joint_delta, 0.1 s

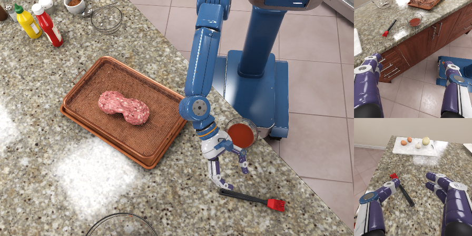R joints 115 6 44 59 -45 -4, 847 -147 217, 60 58 -55, 75 -65 13, 54, tips 0 -36 146, 12 35 147, -12 35 146. L joints 171 69 103 -19 -55 -4, 517 315 217, 28 -73 -63, -96 -20 -19, 126, tips 0 75 145, 12 -74 147, -12 -74 147. Torso joints 778. Camera 1082 -238 1098, -41 -10 -91, -13 99 -5

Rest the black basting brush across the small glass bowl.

R499499502503502496501t500500499i500500500m500500500 L497503499497500499500
